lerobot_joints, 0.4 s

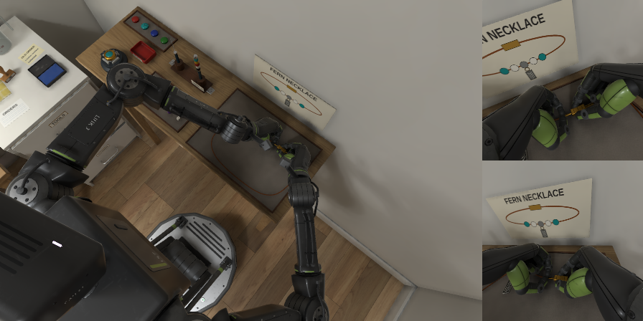R joints 43 38 -51 96 48 -41 67, 572 -77 919, 8 71 -70, 99 -10 1, 0, tips 14 35 125, 17 56 126, 7 45 63, -10 43 56, -22 42 51. L joints 90 16 -113 85 48 -43 103, 575 -41 902, 1 -37 -93, -100 -1 0, 0, tips 18 -38 106, 19 -52 108, 6 -45 63, -10 -43 56, -22 -42 51. Torso joints 444. Base. Camera 244 -186 1795, 23 20 -95, 65 -76 -1
{"right_j1.pos": 42.7, "right_j2.pos": 38.0, "right_j3.pos": -51.5, "right_j4.pos": 95.9, "right_j5.pos": 47.9, "right_j6.pos": -41.4, "right_j7.pos": 67.3, "right_grip.pos": 0, "right_thumb_x.pos": 14.0, "right_thumb_y.pos": 35.4, "right_thumb_z.pos": 124.7, "right_index_x.pos": 16.5, "right_index_y.pos": 55.9, "right_index_z.pos": 126.3, "right_middle_x.pos": 6.7, "right_middle_y.pos": 44.8, "right_middle_z.pos": 63.1, "right_ring_x.pos": -10.2, "right_ring_y.pos": 43.0, "right_ring_z.pos": 56.2, "right_little_x.pos": -22.3, "right_little_y.pos": 41.6, "right_little_z.pos": 50.7, "left_j1.pos": 89.6, "left_j2.pos": 15.9, "left_j3.pos": -112.7, "left_j4.pos": 85.0, "left_j5.pos": 48.4, "left_j6.pos": -42.5, "left_j7.pos": 102.9, "left_grip.pos": 0, "left_thumb_x.pos": 17.9, "left_thumb_y.pos": -37.6, "left_thumb_z.pos": 106.2, "left_index_x.pos": 19.5, "left_index_y.pos": -52.0, "left_index_z.pos": 107.8, "left_middle_x.pos": 6.5, "left_middle_y.pos": -44.7, "left_middle_z.pos": 62.9, "left_ring_x.pos": -10.2, "left_ring_y.pos": -42.8, "left_ring_z.pos": 56.2, "left_little_x.pos": -22.1, "left_little_y.pos": -42.0, "left_little_z.pos": 51.2, "t1.pos": 443.6, "forward.pos": 0.0, "left.pos": 0.0, "turn_left.pos": 0.0}

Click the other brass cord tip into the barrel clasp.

{"right_j1.pos": 42.6, "right_j2.pos": 37.8, "right_j3.pos": -51.5, "right_j4.pos": 95.9, "right_j5.pos": 47.4, "right_j6.pos": -41.4, "right_j7.pos": 67.6, "right_grip.pos": 0, "right_thumb_x.pos": 19.0, "right_thumb_y.pos": 68.2, "right_thumb_z.pos": 109.7, "right_index_x.pos": 22.3, "right_index_y.pos": 23.2, "right_index_z.pos": 109.3, "right_middle_x.pos": 6.7, "right_middle_y.pos": 44.4, "right_middle_z.pos": 63.2, "right_ring_x.pos": -10.7, "right_ring_y.pos": 42.8, "right_ring_z.pos": 56.7, "right_little_x.pos": -22.0, "right_little_y.pos": 41.6, "right_little_z.pos": 50.5, "left_j1.pos": 89.5, "left_j2.pos": 15.5, "left_j3.pos": -112.6, "left_j4.pos": 84.6, "left_j5.pos": 48.6, "left_j6.pos": -42.5, "left_j7.pos": 102.8, "left_grip.pos": 0, "left_thumb_x.pos": 18.8, "left_thumb_y.pos": -48.8, "left_thumb_z.pos": 100.1, "left_index_x.pos": 21.1, "left_index_y.pos": -41.4, "left_index_z.pos": 100.8, "left_middle_x.pos": 6.4, "left_middle_y.pos": -44.7, "left_middle_z.pos": 62.8, "left_ring_x.pos": -10.3, "left_ring_y.pos": -43.0, "left_ring_z.pos": 55.8, "left_little_x.pos": -21.5, "left_little_y.pos": -41.7, "left_little_z.pos": 52.0, "t1.pos": 443.5, "forward.pos": 0.0, "left.pos": 0.0, "turn_left.pos": 0.0}
